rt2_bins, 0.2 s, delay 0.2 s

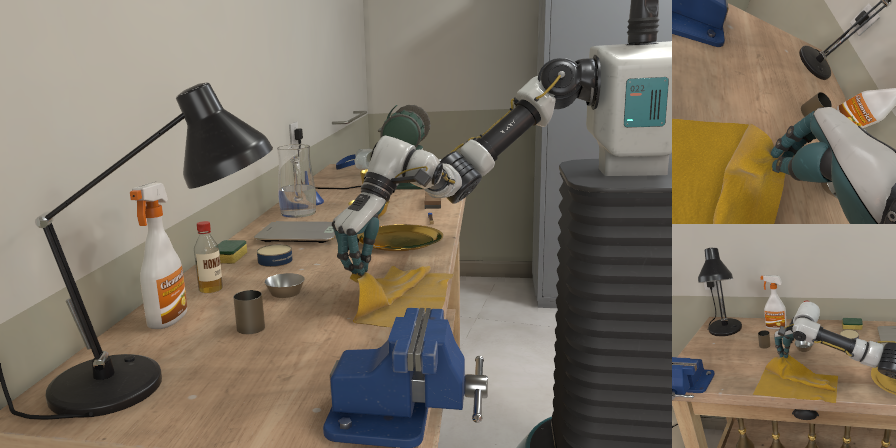R 509 -583 964, 1 0 -100, 79 -62 1, 0, tips 14 41 126, 24 54 126, 6 55 127, -10 43 56, -22 42 50. Camera 1642 -343 1362, -94 -24 -26, -23 97 -6

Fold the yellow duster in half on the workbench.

0 139 150 119 127 128 152 255 128 128 128 128 128 128 128 128 128 128 128 128 128 128 128
